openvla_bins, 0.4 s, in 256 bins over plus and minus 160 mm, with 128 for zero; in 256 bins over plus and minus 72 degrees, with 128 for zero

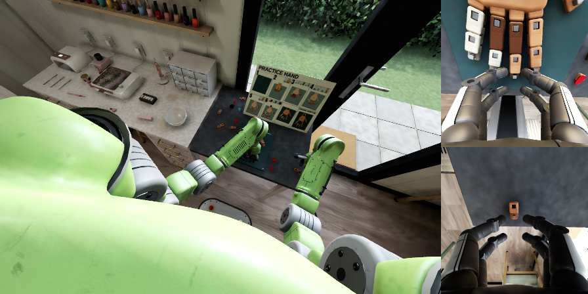R 444 119 776, 13 48 87, 33 -85 42, 27, tips 18 -21 146, 18 22 146, -18 22 146, -18 -22 146. L 153 57 825, 1 53 85, 95 27 -18, 21, tips 18 19 146, 18 -19 146, -18 -18 146, -18 19 146. Base. Camera 798, 0 -44 -90

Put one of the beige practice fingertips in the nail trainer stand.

128 128 128 128 128 128 54 128 128 128 128 128 128 128 128 128 128 128 128 128 126 124 128 128 128 45 128 129 129 128 128 129 128 127 128 128 128 128 128 128 128
